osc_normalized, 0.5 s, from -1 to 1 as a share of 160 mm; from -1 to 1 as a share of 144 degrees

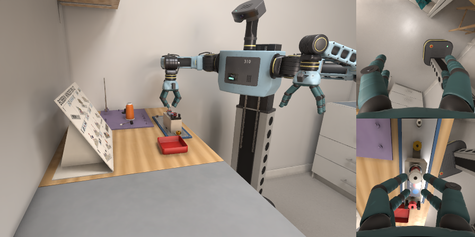R 381 -258 131, 0 0 -100, -93 38 0, 29, tips 19 -23 131, 19 23 131, -19 19 130, -19 -19 130. L 285 360 219, 0 0 -100, 0 -100 0, 112, tips 19 66 131, 19 -66 131, -19 -66 131, -19 66 131. Base. Camera 1187 594 406, -68 -67 -29, -70 71 2

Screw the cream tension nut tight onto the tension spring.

[-0.109, -0.048, -0.005, -0.003, 0.000, 0.441, 0.46, 0.000, 0.000, 0.000, 0.000, 0.000, 0.000, 0.000, 0.011, 0.002, 0.000, -0.009, 0.001, 0.000, 0.000, 0.000, 0.000, 0.000, 0.000, -1.00, 0.000, 0.000, 0.000, 0.000, 0.000, 0.000, 0.000, 0.000, 0.000, 0.000, 0.000, 0.000, 0.000, 0.000, 0.000]
